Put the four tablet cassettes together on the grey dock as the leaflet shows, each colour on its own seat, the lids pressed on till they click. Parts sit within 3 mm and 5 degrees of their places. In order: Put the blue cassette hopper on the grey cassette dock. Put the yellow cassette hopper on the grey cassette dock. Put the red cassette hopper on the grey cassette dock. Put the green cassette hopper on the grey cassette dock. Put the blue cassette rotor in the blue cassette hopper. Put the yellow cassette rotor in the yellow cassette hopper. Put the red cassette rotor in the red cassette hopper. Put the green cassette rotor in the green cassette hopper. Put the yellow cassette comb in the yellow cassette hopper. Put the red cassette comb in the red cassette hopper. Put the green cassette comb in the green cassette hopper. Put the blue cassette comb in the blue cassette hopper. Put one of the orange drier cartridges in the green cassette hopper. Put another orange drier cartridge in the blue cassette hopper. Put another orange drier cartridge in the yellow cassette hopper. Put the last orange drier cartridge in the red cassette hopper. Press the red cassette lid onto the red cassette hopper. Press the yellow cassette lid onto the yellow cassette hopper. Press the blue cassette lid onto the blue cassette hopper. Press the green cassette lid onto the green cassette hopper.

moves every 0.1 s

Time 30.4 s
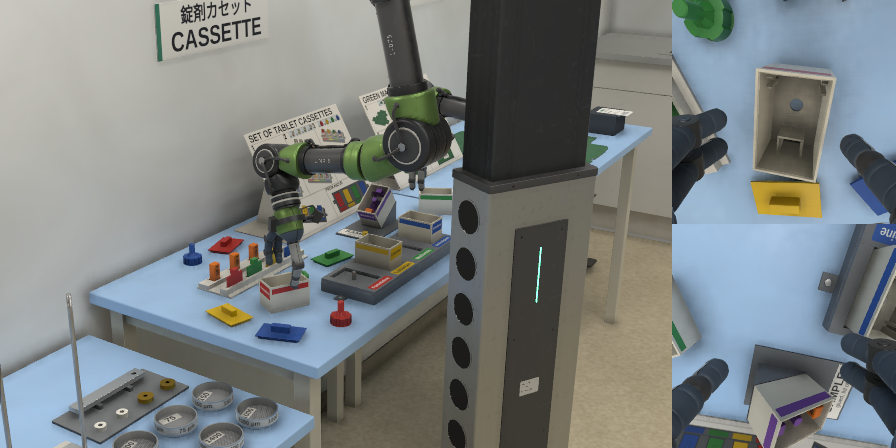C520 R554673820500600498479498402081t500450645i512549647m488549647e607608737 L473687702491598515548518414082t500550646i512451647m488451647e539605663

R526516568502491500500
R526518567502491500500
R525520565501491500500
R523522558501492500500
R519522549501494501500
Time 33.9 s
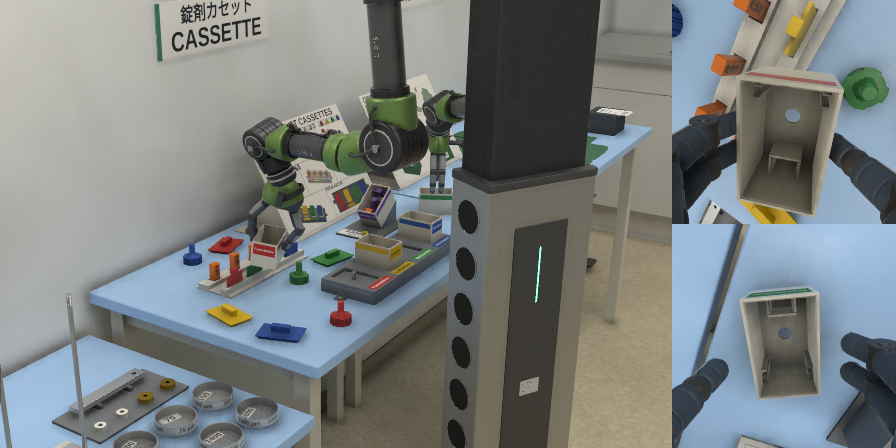C520 R568686855499600500494500400081t500450645i512549647m488549647e600602762 L465679728472595511595529490054t500536645i512466647m488466647e528608668

L529495513502459491500
L536496507501460491500
L542497501500461492500
L547499497500463493500
L551500493499465494500
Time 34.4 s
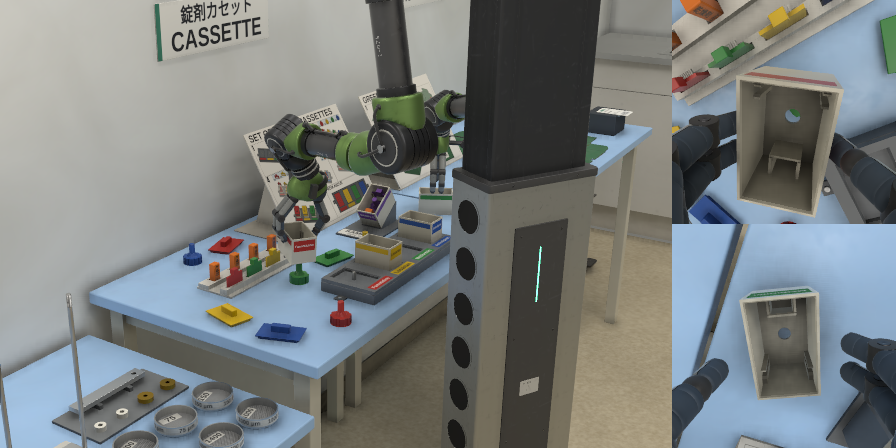C520 R568686855499600500494499400081t500450645i512549647m488549647e600602762 L481678730480598498588519544054t500536645i512466647m488466647e532606661

L554501490499467495500
L556502487498469496500
L556504485498471496500
L553505485498475497500
L546507485499479498500
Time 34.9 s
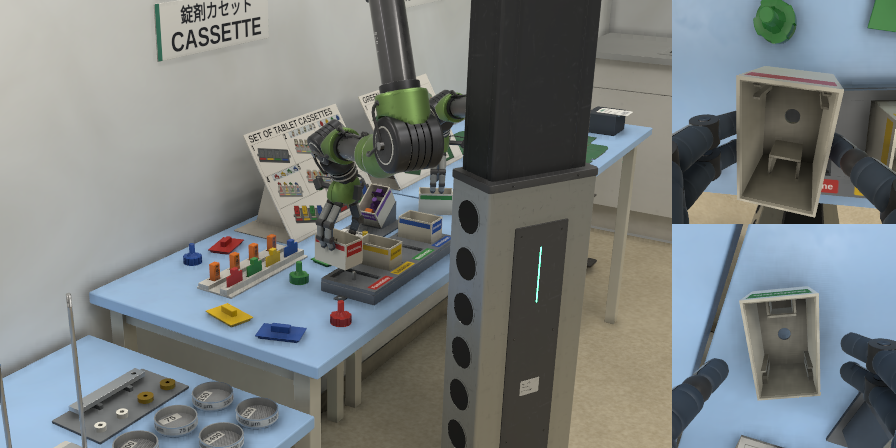C520 R568686855499600500494499400081t500450645i512549647m488549647e600602762 L504680725488599487562517576054t500536645i512466647m488466647e533601643

L534507489499485499500
L522508492500490499500
L512505496
hold
L502500499
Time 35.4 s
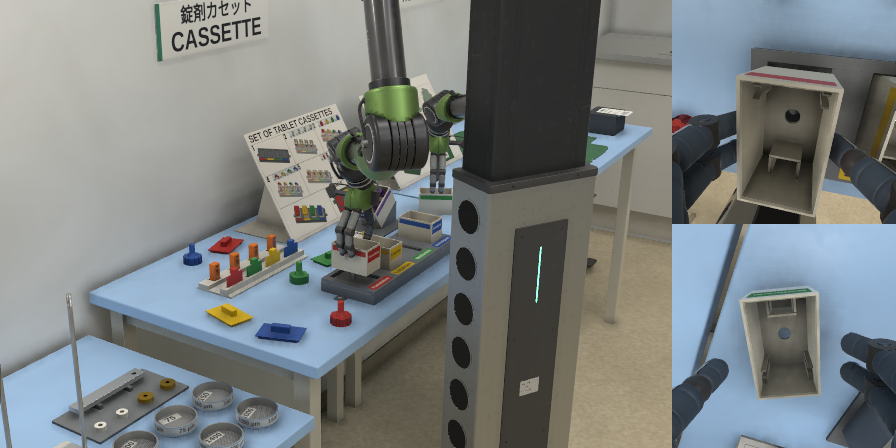C520 R568686855499600500494499400081t500450645i512549647m488549647e600602763 L511682722491599486553517583054t500536645i512466647m488466647e527599636

hold
hold
L500501499
L500504498499500500500
L500509499
L500514499
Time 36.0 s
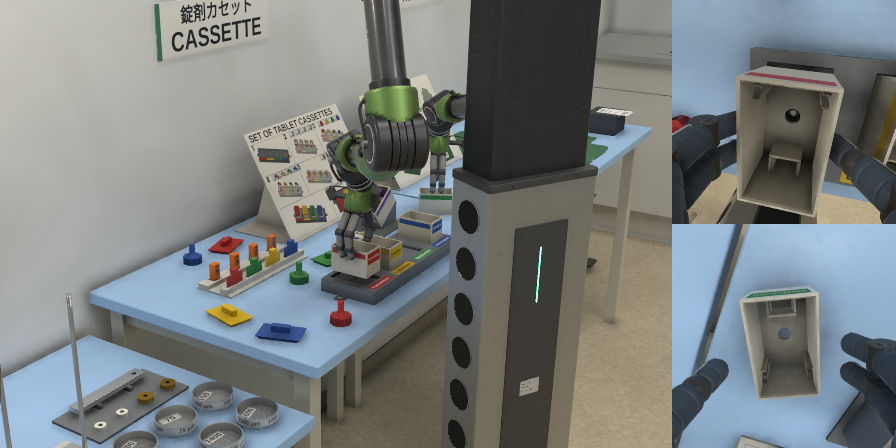C520 R568686855499600500494500400081t500450645i512549647m488549647e600602763 L511684722491598485553517583054t500536645i512466647m488466647e527599636

L500515499
L501513499
L501510499
L501507499
L500504499
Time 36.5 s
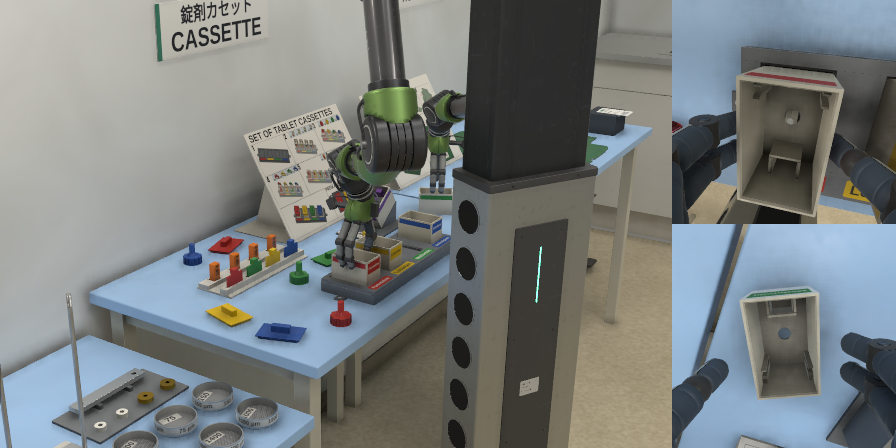C520 R568686855499600500494500400081t500450645i512549647m488549647e600602762 L511689722491598485553518583054t500536645i512466647m488466647e527600638

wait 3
Lt500490499i500509499m500509499
L500499499t500497500i500503500m500503500
Lt500501500i500499500m500499500
Lt500502500i500498500m500498500
L501497499t500503500i500497500m500497500
L501493499t500504500i500496500m500496500
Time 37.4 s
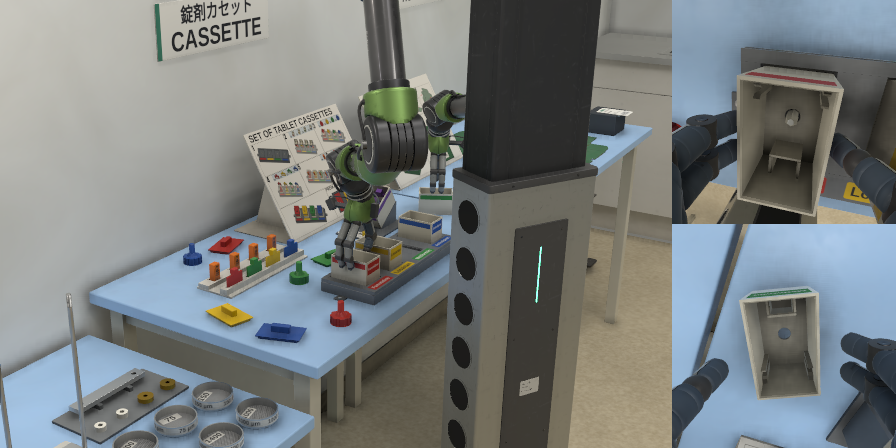C520 R568686855499600500494499400081t500450645i512549647m488549647e600602763 L511689722491598485553518583058t500539645i512464647m488464647e527600638

L500483499t500505500i500494500m500495500
L499473499500502500500t500503500
L493471502501508500500i500497500m500497500
L485474504502517501500
L476482508504527502500
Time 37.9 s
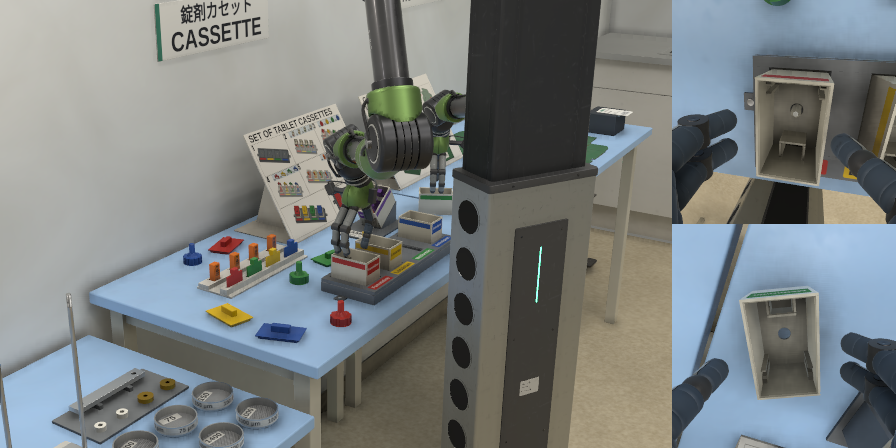C520 R568686855499600500494500400081t500450645i512549647m488549647e600602763 L510681723490599486557517580068t500543645i512458647m488459647e529599637

L469487510505534503500
L465492512506539504500
L464494513506540505500
L464496513505541506500
L463498513504541507500
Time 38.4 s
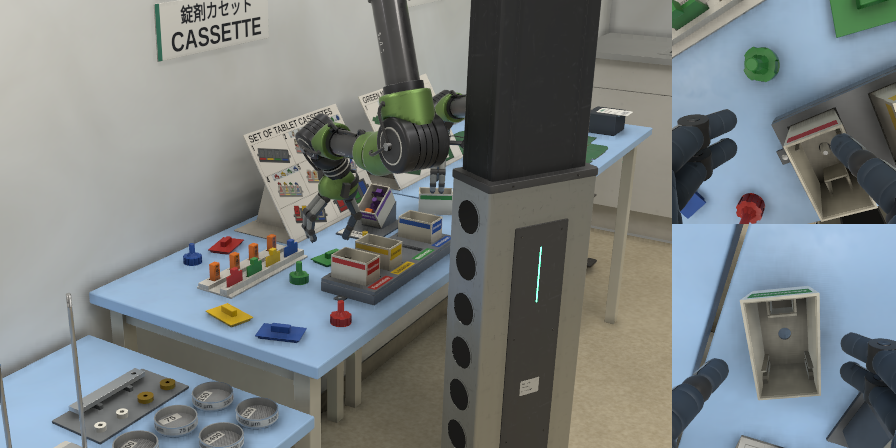C520 R568686855499600500494500400081t500450645i512549647m488549647e600602763 L495676728481598503591517538068t500543645i512458647m488458647e535602649

L463499513502541508500
L463500513502540509500
L464500513501540510500
L464501512500540510500
L464501512498540511500
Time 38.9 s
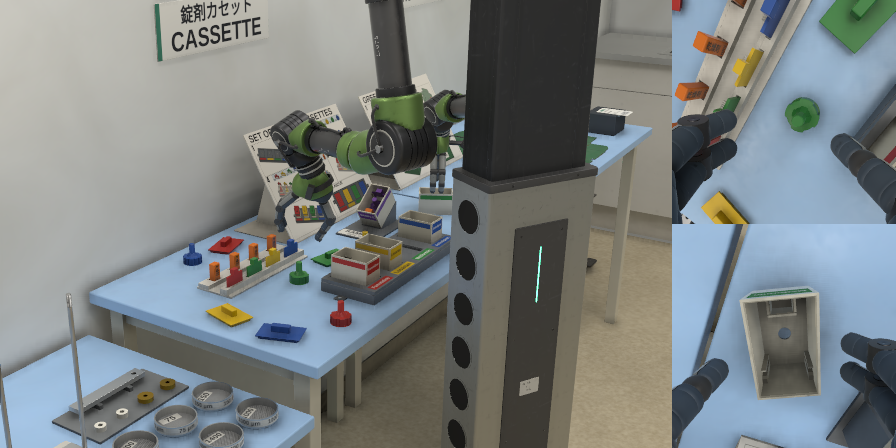C520 R568686855499600500494500400081t500450645i512549647m488549647e600602762 L480676734475595518595527487068t500543645i512458647m488458647e531606661

L463502513497540512500
L463502513496539512500
L463502513495539511500
L463502513493539510500
L463503514491539509500
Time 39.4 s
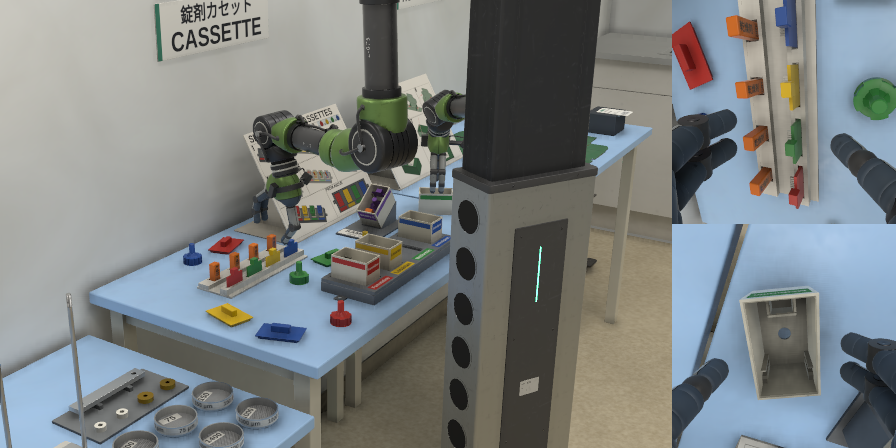C520 R568686855499600500494500400081t500450645i512549647m488549647e600602762 L463677740474592529563539433068t500543645i512458647m488458647e522609671

L463503514490539508500
L463504514489539507500
L463504514488539505500
L463504514487539504500
L463504514487539502500
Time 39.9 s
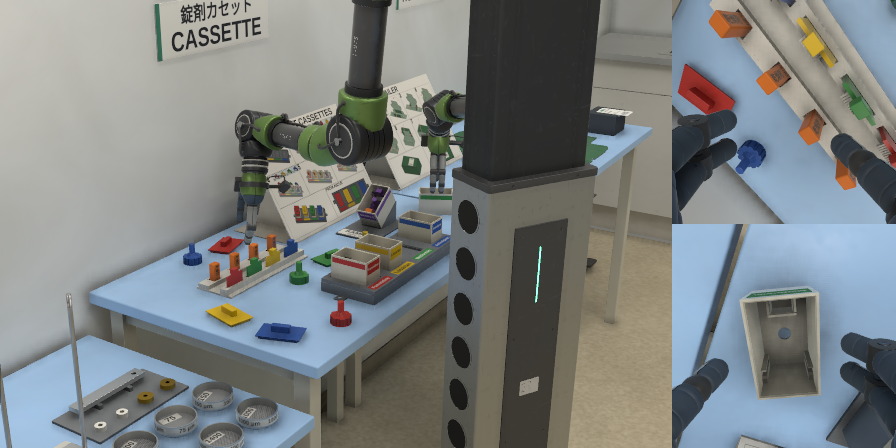C520 R568686855499600500494500400081t500450645i512549647m488549647e600602762 L448679746481594528517531406068t500543645i512458647m488458647e511609684

L463505514487539502500
L463505514488540501500
L463505514488540500500
L463506514489540500500
L463507514490540499500
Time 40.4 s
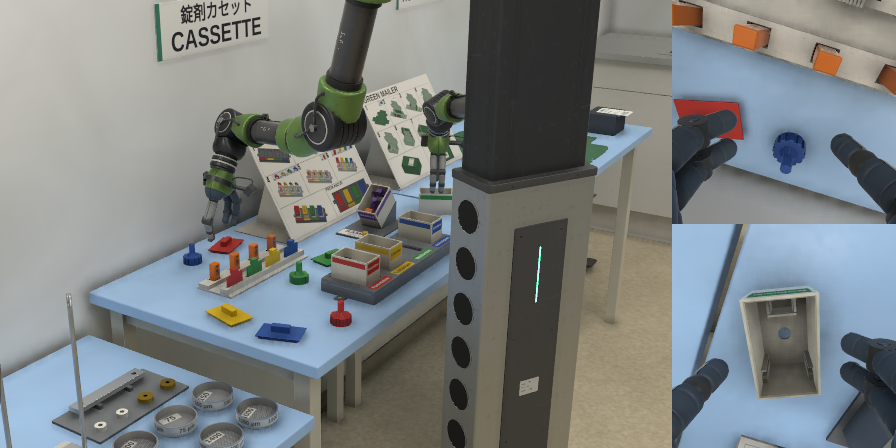C520 R568686855499600500494500400081t500450645i512549647m488549647e600602762 L433682752494598517461514409068t500543645i512458647m488458647e499605697

L464508514492540499500
L464509514493539498500
L468510512494536498500
L472510510495531498500
L480510507497522499500
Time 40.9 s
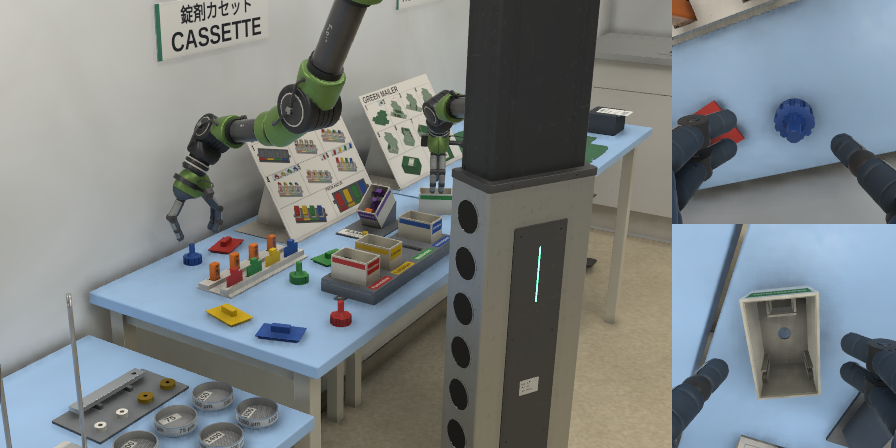C520 R567686855499600500494500400081t500450645i512549647m488549647e600602762 L416687758505600505416507446068t500543645i512458647m488458647e486599708

L487509504498514499500
L494506501499507500500
L499502500
hold
hold
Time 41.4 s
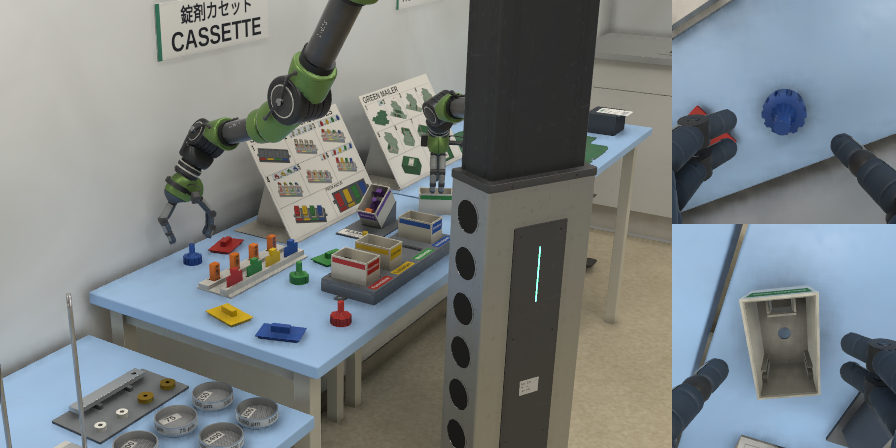C520 R567686855499600500494500400081t500450645i512549647m488549647e600602762 L413689760506600503410506458068t500543645i512458647m488458647e482596711

hold
hold
R501505499500500499500t500506501i500495500m500495500
R501511499
R501516499t500506500
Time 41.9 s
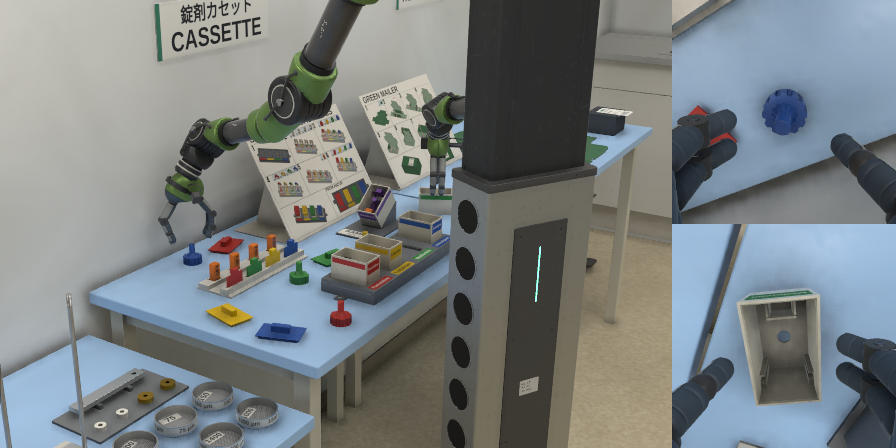C520 R568688855500600499494499400074t500454646i512546647m488546647e599602763 L413689760506600503410506457068t500543645i512458647m488458647e482596711

R501518499t500505500i500495500m500495500
R501516500t500505500i500495500m500495500
R501512499t500505500i500495500m500495500
R501506499t500505500i500495500m500495500
Rt500505500i500495500m500495500
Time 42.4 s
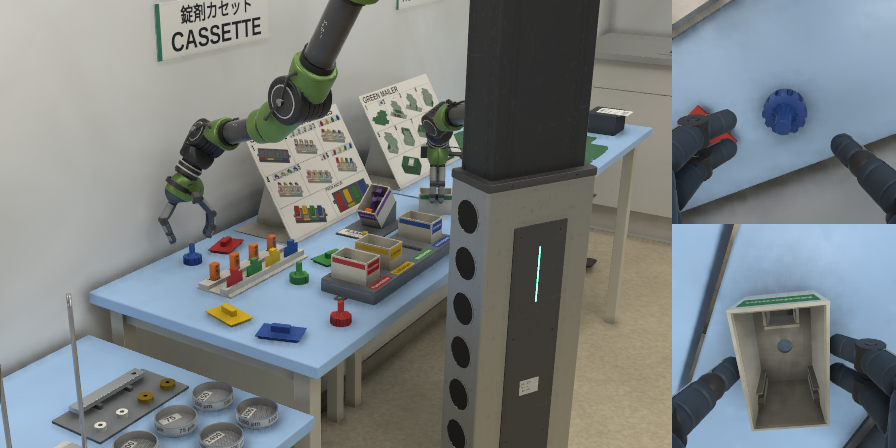C520 R568694855500600499494499400059t500462646i512538647m488538647e598600766 L413689760506600503410506457068t500543645i512458647m488458647e482596711

Rt500505500i500495500m500495500
Rt500505500i500495500m500495500
R501497499t500502500i500498500m500498500
R500493499t500507498i500495499m500495499
R499486495500501500500t500513497i500491498m500491498
R496478487500502500500t500514497i500490498m500490498
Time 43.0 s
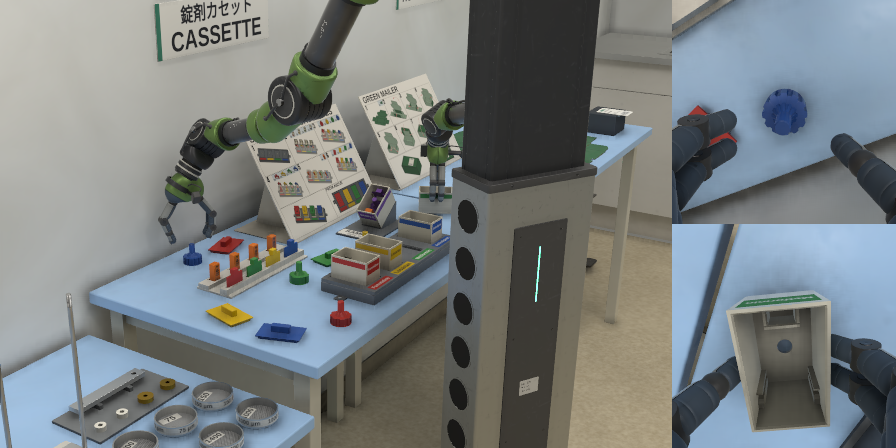C520 R568693854500600499494499400054t500465645i512536647m488536647e599601765 L413689760506600503410506457068t500543645i512458647m488458647e482596711

R492470472500505500500t500514497i500489498m500489498
R487465457500507500500
R483464444500509500500
R480465436500510500500
R479467432500511500500
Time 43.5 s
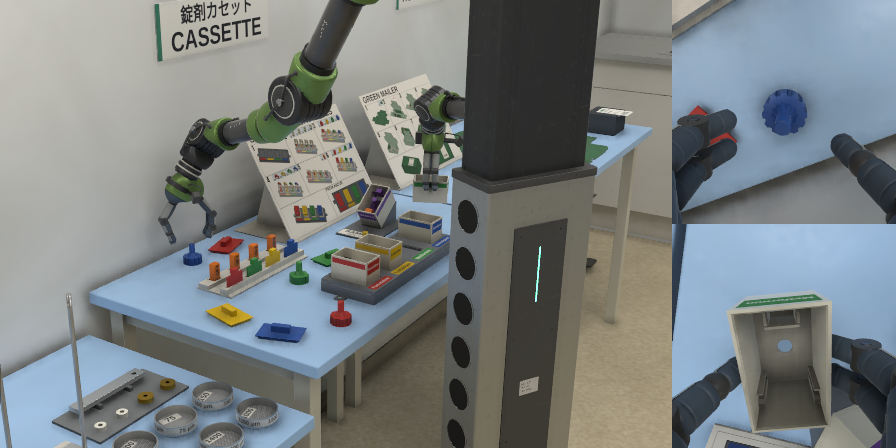C520 R562679837500600500484500401053t500466645i512536646m488536646e603607747 L413689760506600503410506457068t500543645i512458647m488458647e482596711

R478470430500511500500
R477474429500512500500
R477477428499512500500
R477481427499512500500
R476484426499512500500
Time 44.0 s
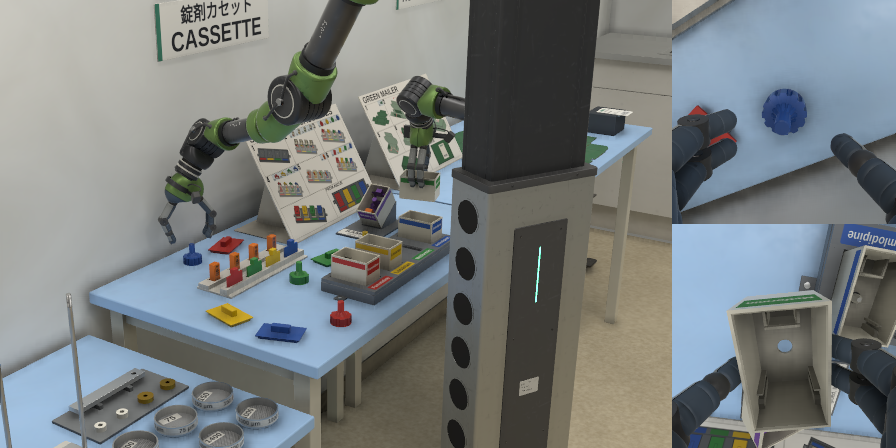C520 R552668807500600500468501405053t500466645i512536646m488536646e611609732 L413689760506600503410506457068t500543645i512458647m488458647e482596711

R476490425499512500500
R476496424499512500500
R477506425499512500500
R478516429499512500500
R482529442499510500500
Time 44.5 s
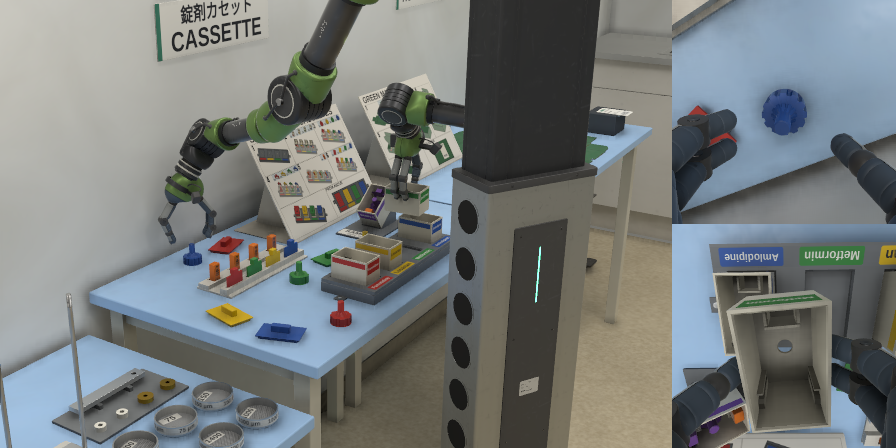C520 R542668776500600501452501412053t500466645i512536646m488536646e614609730 L413689760506600503410506457068t500543645i512458647m488458647e482596711

R486538457499507500500
R492537474
R497529487
R500516495
hold
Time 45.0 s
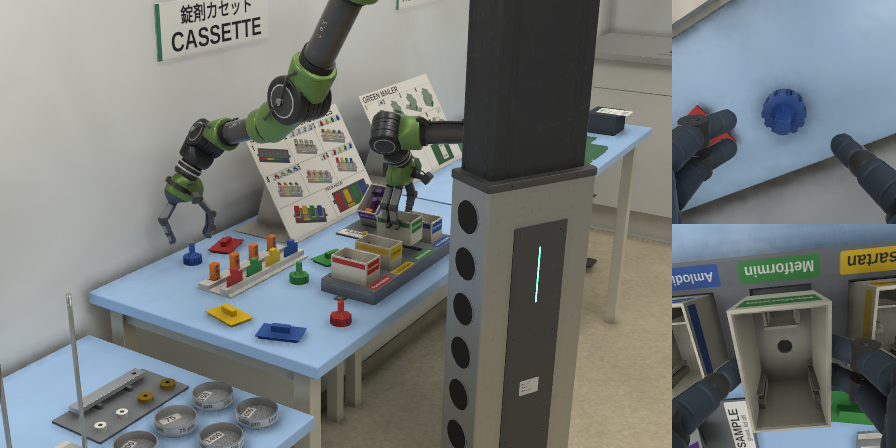C520 R538680765501600500446500416053t500466645i512536646m488536646e611609730 L413689760506600503410506457068t500543645i512458647m488458647e482596711

R501502499
hold
hold
hold
R502501501499501501500
R503504501
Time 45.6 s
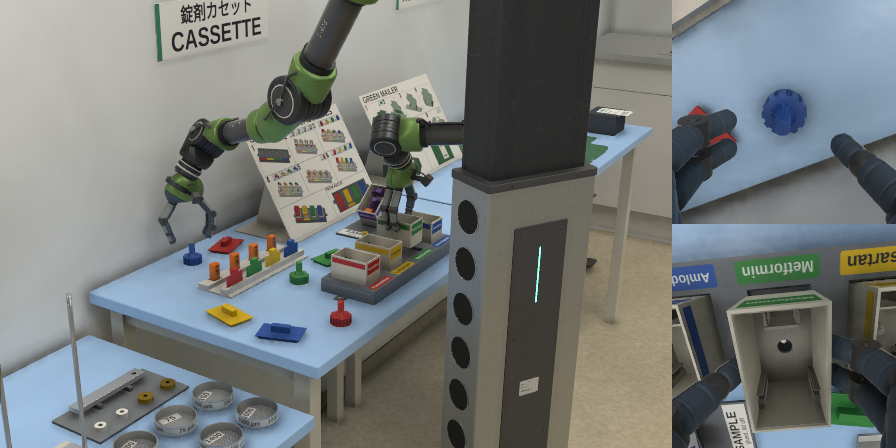C520 R538682764500600499446500416053t500466645i512536646m488536646e611609730 L413689760506600503410506457068t500543645i512458647m488458647e482596711

R503509501499500501500
R502513500
R501514500
R501513500
R501510500
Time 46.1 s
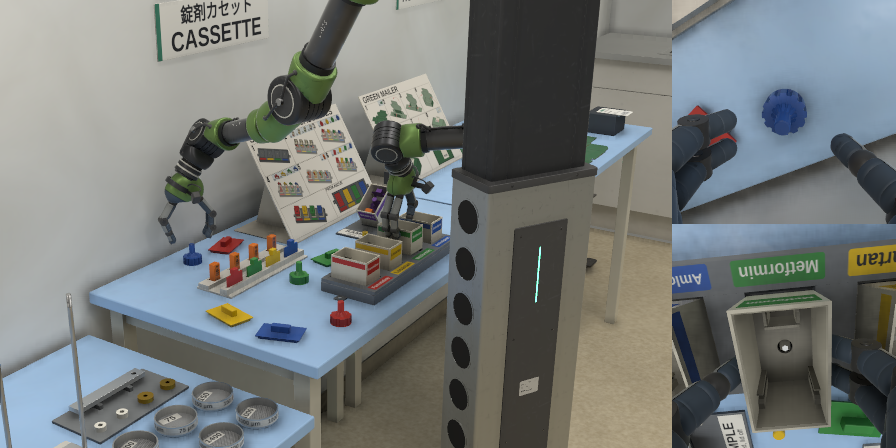C520 R538687765500600498446498416053t500466645i512536646m488536646e610609730 L413689760506600503410506457068t500543645i512458647m488458647e482596711

R501507500
R501504500
hold
hold
hold
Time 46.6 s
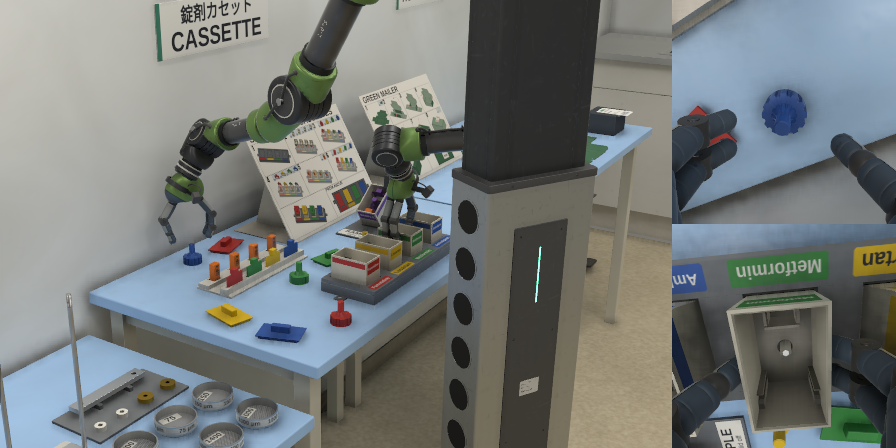C520 R538689765499600498446498416053t500466645i512536646m488536646e610609731 L413689760506600503410506457068t500543645i512458647m488458647e482596711

hold
R501499500t500510499i500491499m500491499 L500498500500504500500t500496500i500504500m500504500
Rt500503500i500497500m500497500 L500497500500509500500t500488500i500512500m500512500
Rt500499500i500501500m500501500 L501495500500518500500t500488500i500512500m500512500
R501498500t500498500i500502500m500502500 L501494501500526500500t500488500i500512500m500512500
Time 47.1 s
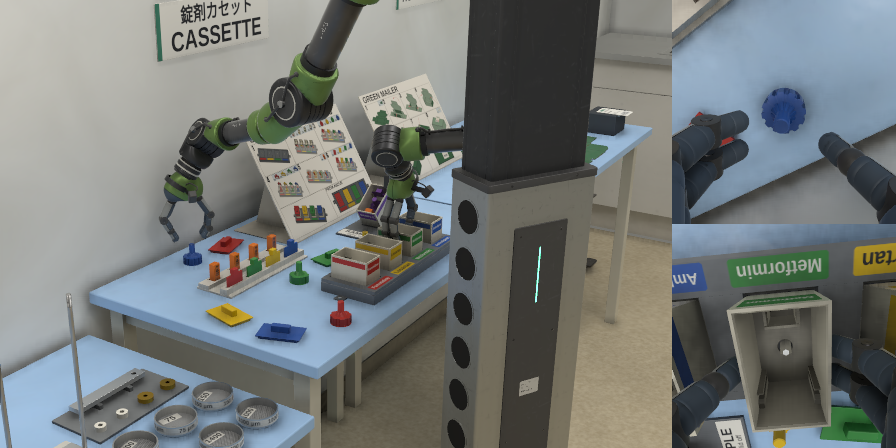C520 R538689765499600498446498416056t500464645i512537647m488537647e610609731 L413689760506600502405507470047t500533645i512468647m488468647e483597710

R501497500t500497500i500503500m500503500 L501495501500531500500t500498500i500501500m500501500
R501493500t500496500i500504500m500504500 L501497501500532501500t500495499i500504499m500504499
R503485499t500494500i500505500m500505500 L501501500501526501500t500497500i500504500m500504500
R508476499i500503500m500503500 L501504500501518501500t500495500i500505500m500505500
R522472498 Lt500496500i500505500m500505500
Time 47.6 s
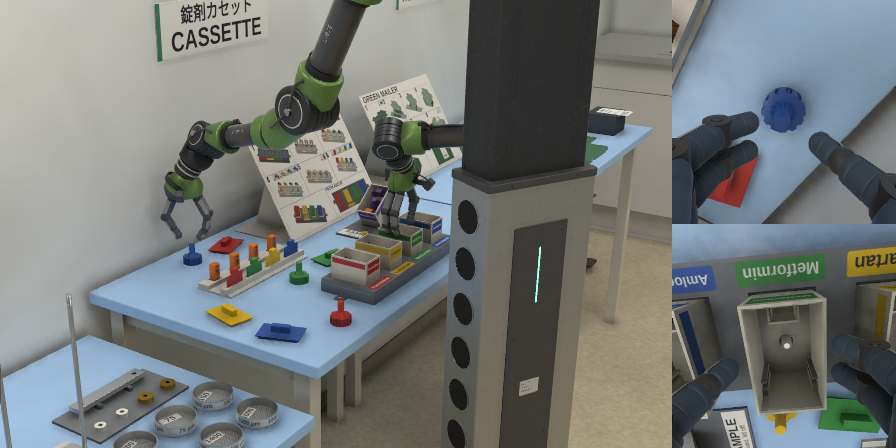C520 R539684765499600499446498416066t500459645i512542647m488542647e612609730 L413689760506600500400506505036t500527645i512474647m488474647e486600705

R540472498 L501501500500504500500i500503499m500503499
R557476497t500499500 Lt500492498i500506498m500506498
R569479496 Lt500498500i500502500m500502500
R574483495501500500500 L502499499t500495498i500504499m500504499
R576485495 Lt500503501i500499501m500499501
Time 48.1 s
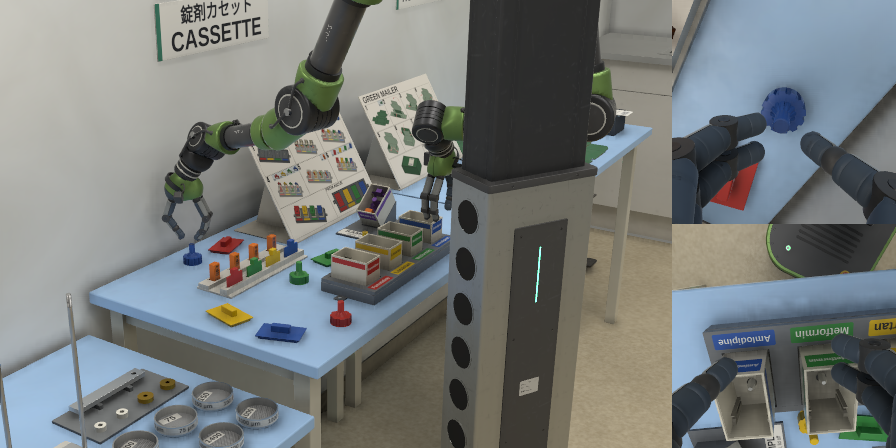C520 R564674764499600499446498416068t500457645i512542647m488542647e634607723 L413689760506600500401506509023t500520644i512480646m488480646e486600705

R577488495
R575490495 Li500498501m500498501
R569492496
R560493496
R545495497
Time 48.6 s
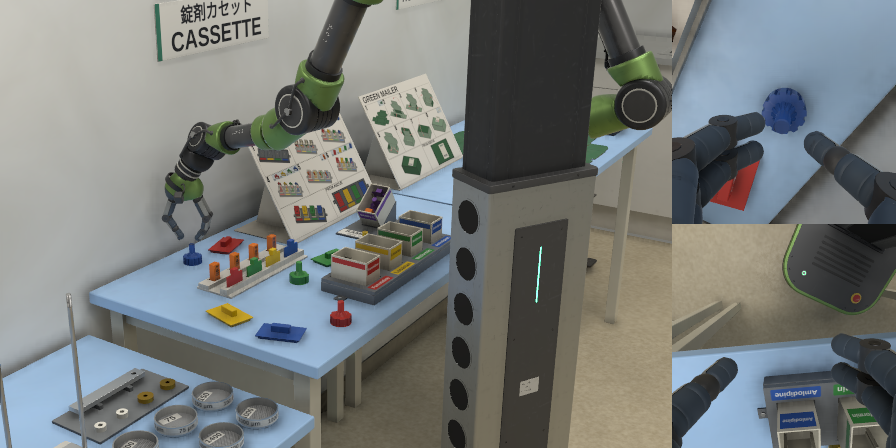C520 R594670762499600499446499416068t500457645i512542647m488542647e655596706 L413689760506600500401506509028t500523645i512478646m488478646e486599705

R530497497
R516499498
hold
hold
hold
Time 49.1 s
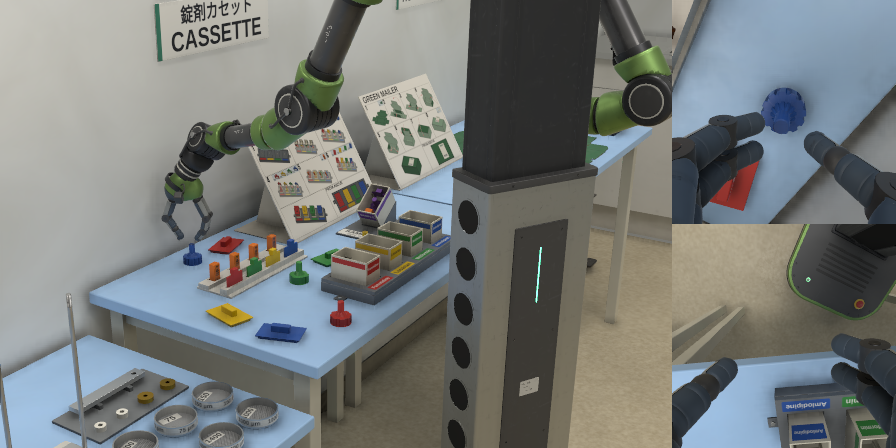C520 R599669762499600499446499416068t500457645i512542647m488542647e657592698 L413689760506600500401506509028t500523645i512478646m488478646e486599705

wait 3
L501499499
L501499499
hold
L501499499
hold
hold
L501505498t500496500i500505500m500505500
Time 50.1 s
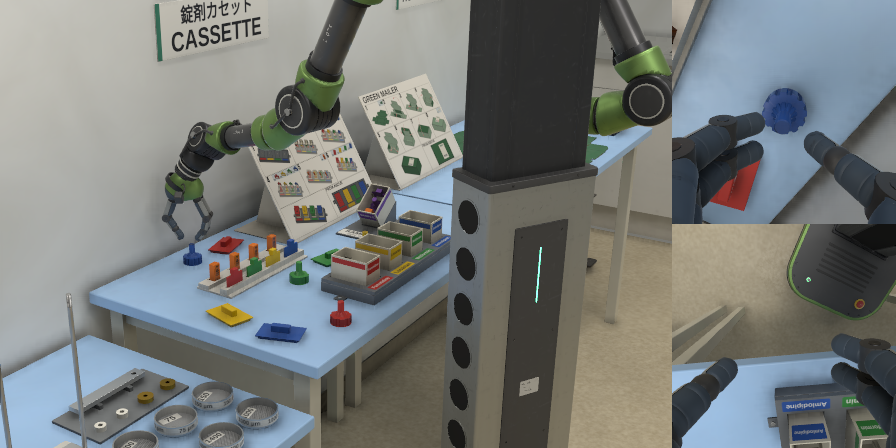C520 R599669762499600499446499416068t500457645i512542647m488542647e658592698 L413689760506600500401506509028t500523645i512478646m488478646e486600705

L501511498
L501515498t500496500i500505500
L500515499t500496500i500505500m500505500
L500510500t500496500i500505500m500505500
Lt500496500i500505500m500505500
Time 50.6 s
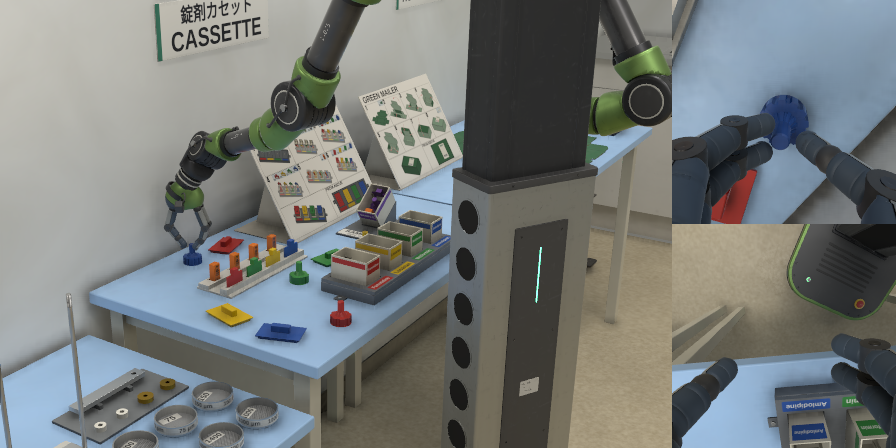C520 R599669762499600499446499416068t500457645i512542647m488542647e657592698 L413695760506600499401506509015t500517645i512485647m488485647e484598707

Lt500496500i500505500m500505500
L501499499t500496500i500505500m500505500
L501496499t500496500i500505500m500505500
L502492499t500496500i500505500m500505500
L506486500t500501500i500505500m500501500
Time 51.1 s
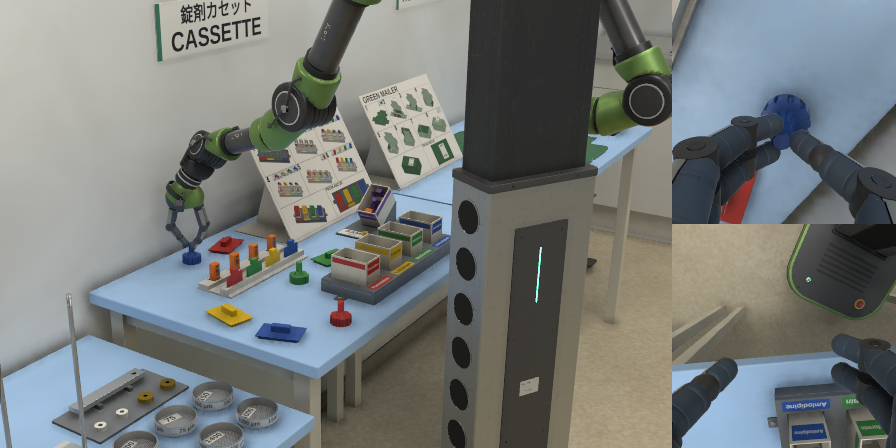C520 R599669762499600499446499416068t500457645i512542647m488542647e658592698 L413694760506600500401506509005t500513646i512491647m488491647e484598707

L514481502t500498499i500502499m500502499
L529475505500501500500t500494498i500504498m500504498
L544472507500502500500i500502498m500503498
L558472510500503500500t500495498m500503499
L567474511500503500500i500503498
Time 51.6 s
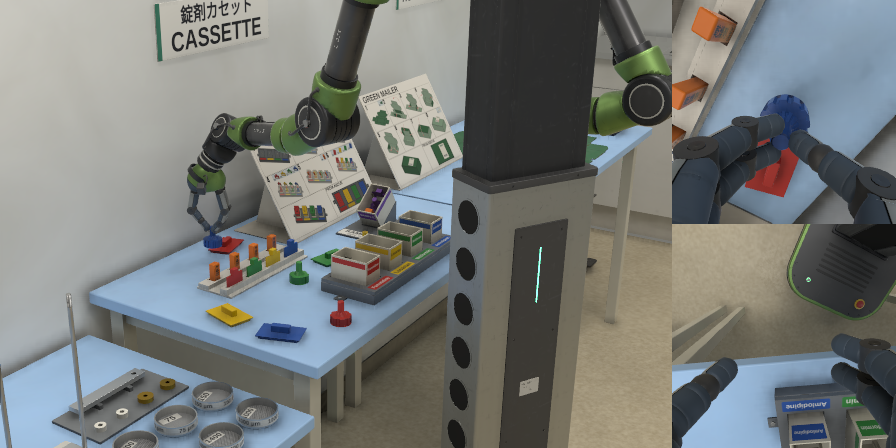C520 R599669762499600499446499416068t500457645i512542647m488542647e658592698 L429683763506600499401506511003t500512645i512492647m488491647e496604700

L572477513500503500500t500495498i500504498m500504498
L574480513500503500500m500505498
L574483513500504499500
L575484513500504499500
L575486513500504499500
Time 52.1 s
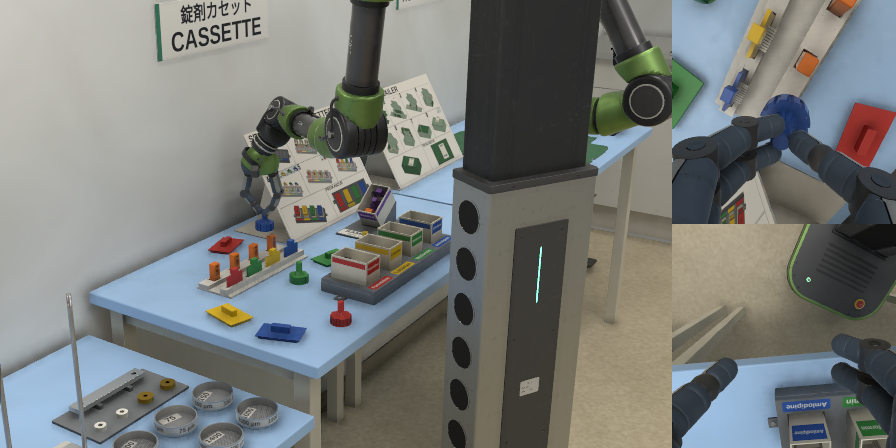C520 R599669762499600499446499416068t500457645i512542647m488542647e657592698 L460675769505600499401505516003t500512645i512492646m488492646e510608690

L575487513500503499500
L575488513500503499500
L575489514500503499500
L576491514500504499500
L576492514500504499500
